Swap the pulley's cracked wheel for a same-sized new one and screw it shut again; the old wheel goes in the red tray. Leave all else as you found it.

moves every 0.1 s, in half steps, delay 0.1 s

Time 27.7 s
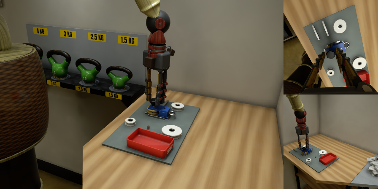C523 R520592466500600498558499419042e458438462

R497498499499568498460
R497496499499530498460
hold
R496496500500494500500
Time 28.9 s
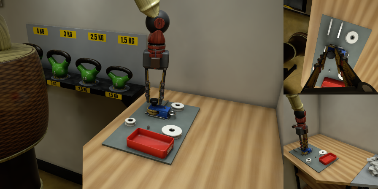C523 R520592466501600499599499511031e457438462

R497498499501388502500
R500498500499388503500
R500498500499388503500
R499498498499388503500
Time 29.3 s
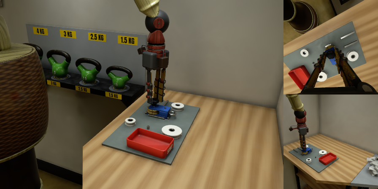C523 R520592466501600499558500581031e457438462

R499498498501390502500
R499498498501390502500
R500498500499388503500
R500498500498388501500
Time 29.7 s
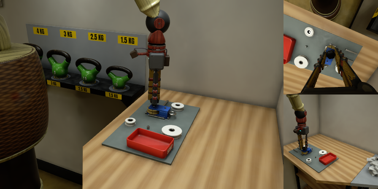C523 R520592466500600499479501598031e458438461

R500498500500388500500
R500498500501388502500
R498498501500390500500
R498498501500390500500
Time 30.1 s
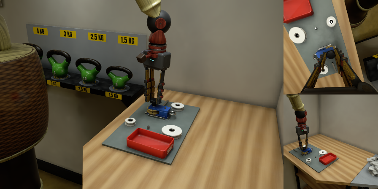C523 R520592466499600499413500550031e458438462

R498498501500388500500
R498498501500388500500
R498498501502388499500
R498498501502388499500
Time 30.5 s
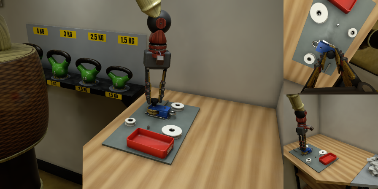C523 R520592466499600499405499468031e458438462

R496498501500390500500
R496496501500390500510
R496496501502388499500
R496496500502396499500
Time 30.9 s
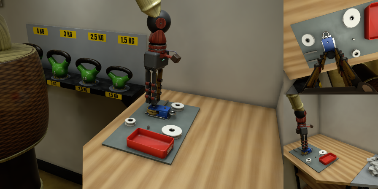C523 R520592466500600498460498408033e458438462

R497496499500436500500
R497496499500476500500
hold
hold
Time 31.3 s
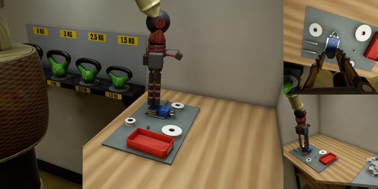C523 R520592466500600498488498401042e458438462

hold
hold
R498496501500548500500
R498496501499594498500
R497496499499608498500
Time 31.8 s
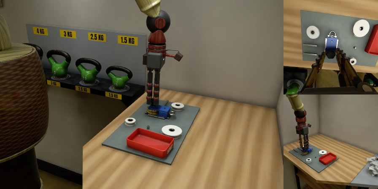C523 R520592466500600498455498411042e458438462

R497496499499610498500
R497496499499610498500
R498498501499610498500
R497498499499610498500
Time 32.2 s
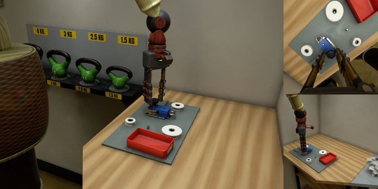C523 R520592466500600498404499472042e458438462

R497496499499610498500
R496496500499610498500
R496496500499610498500
R497496499499610498500
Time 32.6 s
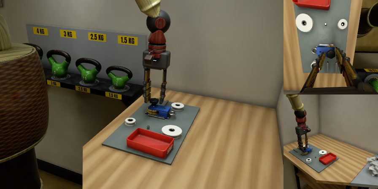C523 R520592466500600498415501552042e457438462

R498496501499610498500
R498496501499610498500
R497496499499610498500
R497496499499610498500
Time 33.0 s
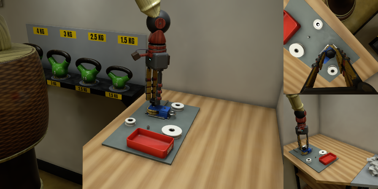C523 R520592466500600498481502598042e457438462

R496496500499610498500
R497496499499610498500
R497496499501610497500
R497496499501610497500
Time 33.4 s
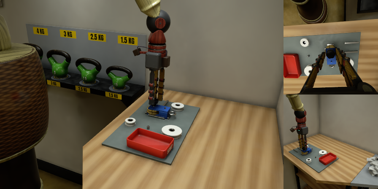C523 R520592466500600499560501580042e457438462

R497496499499610498500
R496496501499610498500
R496496501499610498500
R497496499499610498500
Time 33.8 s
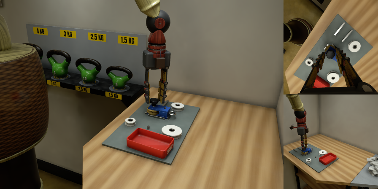C523 R520592466500600498600500510042e457438462

R497498499499604498460
R497498499500568500460
R497496499500530500460
hold
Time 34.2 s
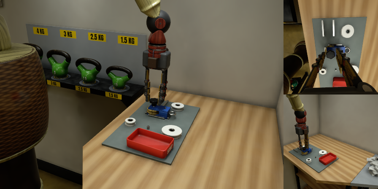C523 R520592466500600498591500458036e457438462

R496496501499494498464
R498496501500452500500
R498496501503412501500
R498496501503392501500
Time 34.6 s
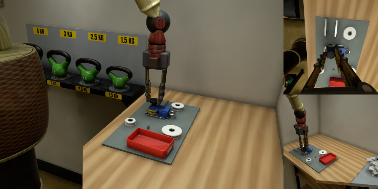C523 R520592466500600499600500490032e457438462

R497496499500388500500
R497496499501388502500
R497496499501390502500
R497496499501390502500
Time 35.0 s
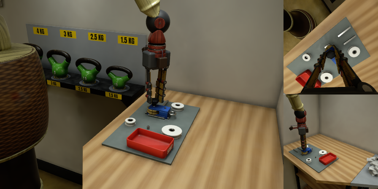C523 R520592466500600499574501567032e457438462

R497496499501388502500
R498496501501388502500
R498496501501390502500
R498496501499390503500
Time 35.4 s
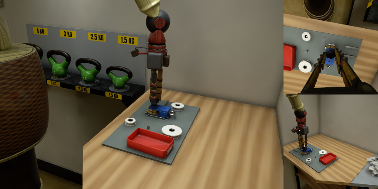C523 R520591466500600499499501600032e457438462

R497496499499388503500
R497496499501388502500
R497496499501388502500
R497496499501388502500
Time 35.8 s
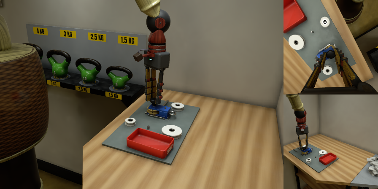C523 R520591466500600499425501566032e457438462

R497496499501390502500
R497496499501390502500
R497496499500388500500
R497496499500388500500
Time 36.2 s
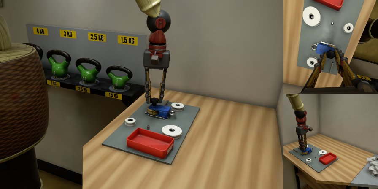C523 R520591466500600499401500489032e457438462

R496496501500388500500
R496496501500390500500
R497496499501390502500
R497496499501390502500
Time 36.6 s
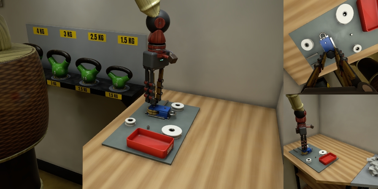C523 R520591466500600498442499419032e457438462

R497494499501396502500
R497490499500434500500
R497484499
hold
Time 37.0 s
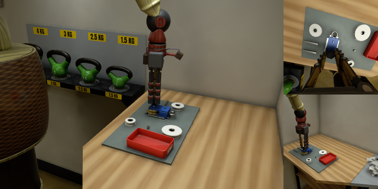C523 R520590466500600498488498401032e457437462

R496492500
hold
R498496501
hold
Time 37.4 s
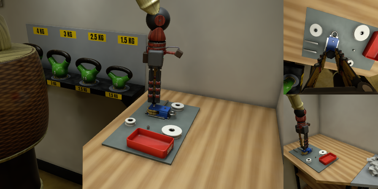C523 R520590466500600498488498401032e456437462

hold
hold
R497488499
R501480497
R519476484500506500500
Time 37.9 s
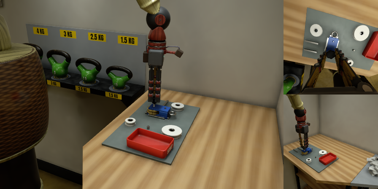C523 R521588466500600498488498401032e456435462

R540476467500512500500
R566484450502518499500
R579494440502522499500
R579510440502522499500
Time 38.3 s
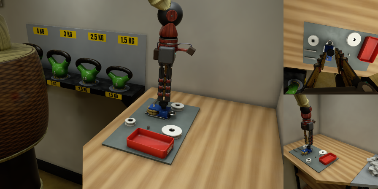C523 R534585456499600499475499403028e461440456

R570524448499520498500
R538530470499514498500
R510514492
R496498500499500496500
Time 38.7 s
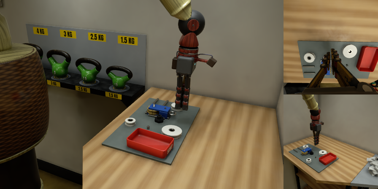C523 R544591449499600500465500406000e467449452

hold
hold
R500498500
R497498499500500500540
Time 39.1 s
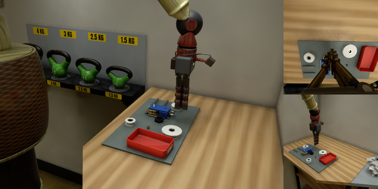C523 R544590449500600499466499406000e467449452

R493496499500508500540
R487494499500518500540
R483494500502526499540
R481494501503532501540
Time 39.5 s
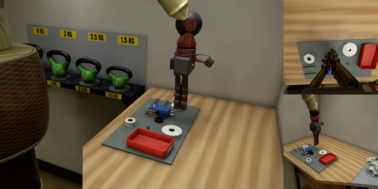C523 R542590449500600500455500411002e466447452

R480496499503534501540
R480498499503536501536
R480496499503536501500
R478494500503536501500
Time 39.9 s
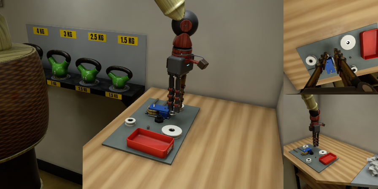C523 R539590449499600502433501426035e465446451

R478496500503536501500
R481496501501534502500
R481496501500534500500
R481496501502536499500
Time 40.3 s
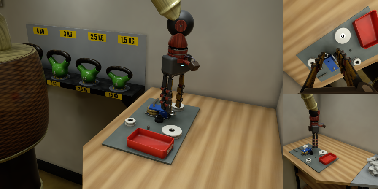C523 R535590449500600503415501447044e463444450

R478496500503536501500
R480496499503534501500
R480496499503534501500
R480494499503536501500
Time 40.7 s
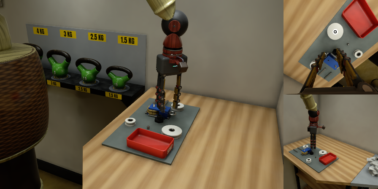C523 R531590449500600505404502471044e461442450

R478496500503536501500
R480496499501536502500
R480494499501536502500
R480496499503534501500
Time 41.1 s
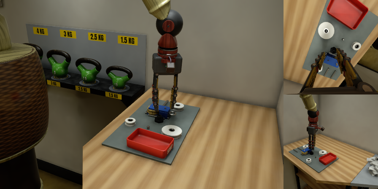C523 R527590449501600506400501499044e459439449

R480500499503534501500
R480506499502532499500
R485520500500524500500
R492536501500512500500
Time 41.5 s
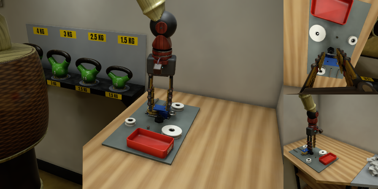C523 R524592449502600507402501521044e459439448

R498530501
R497512499
hold
hold
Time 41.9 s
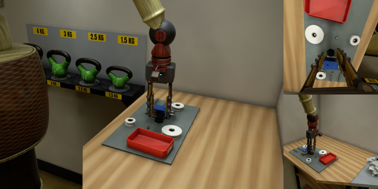C523 R524597449502600508403501523044e460442448

hold
R498496501
hold
hold
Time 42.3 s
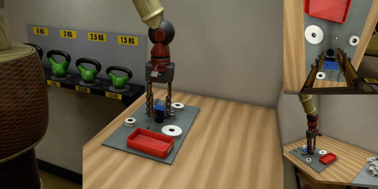C523 R524597449502600507403501523044e460442448

R500512500502500499500
R503526501
R503530501
R503522501
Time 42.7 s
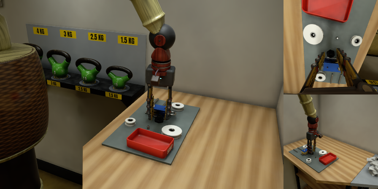C523 R524602450502600508403500523044e463446448

R498510501
hold
hold
R496496500500502500460
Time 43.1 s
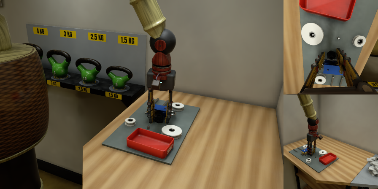C523 R525604450503600508403501523044e463448448

R497496499500502500460
R497496499500500500460
hold
hold
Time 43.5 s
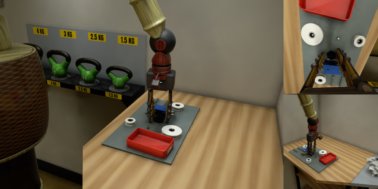C523 R524604450502600508403500523041e463448448

R497496499500500500460
hold
hold
hold
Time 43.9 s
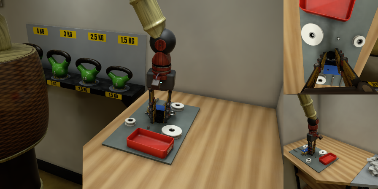C523 R525604450502600508403500523032e463448448

hold
hold
hold
R498466501
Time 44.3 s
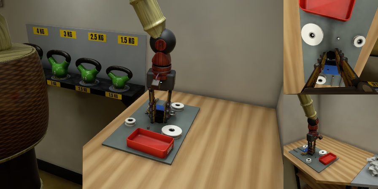C523 R525604450502600508403500523031e463448448

R496436500
R489424494492494497500
R478436489483490496500
R473460485474486495500
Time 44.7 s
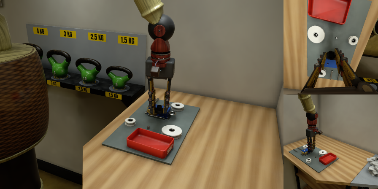C523 R523590448505600503402504519031e456437450

R468486480467484494500
R468498480465482493500
R468498480465482493500
R468496478465482493500
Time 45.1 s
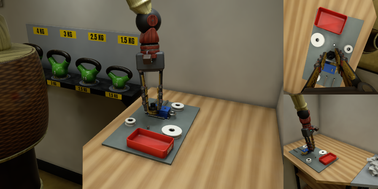C523 R516589444511597480401512505031e451433457

R468496478467480492500
R468494480467480492500
R467496481467482492500
R469496482466482490500
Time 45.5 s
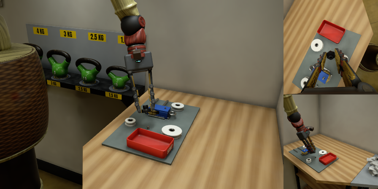C523 R510588440521589459402517487031e443436462

R468496480464482491500
R468496480464482491500
R469496482467482492500
R469496482467480492500
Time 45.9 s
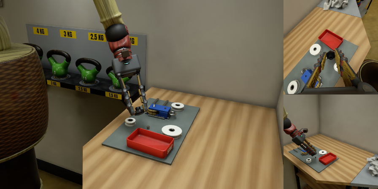C523 R503588436533575442406518470031e437442467

R468494480467480492500
R467494483467482492500
R467496483467482492500
R467496483467482492500
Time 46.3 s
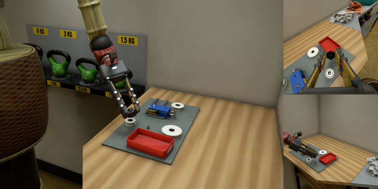C523 R497588432546556432413513452031e434449471

R467496483467482492500
R467494483467482492500e511550517
R467498483468482491500e526556516
R470516484471484492500
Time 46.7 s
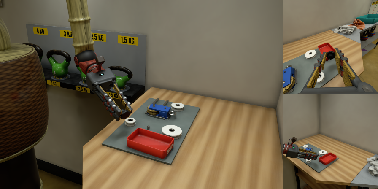C523 R490588429559536428421505439031e436459474

R478536487475488493500
R484554493485494495500
R493560499e539572512
R496542500
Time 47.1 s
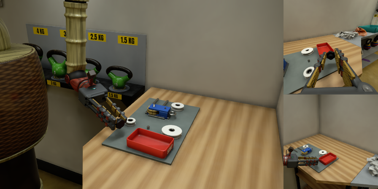C523 R487598427564525427425501434031e443477477

R497522499
R497508499
R495508498501498502517
hold
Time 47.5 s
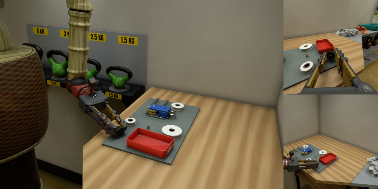C523 R487603427564526428425500434031e444481477

R498500501500500500500
hold
hold
R497496499
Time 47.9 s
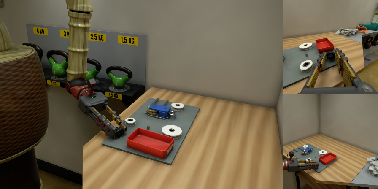C523 R487603427564526428425500434041e444481477

hold
hold
hold
hold
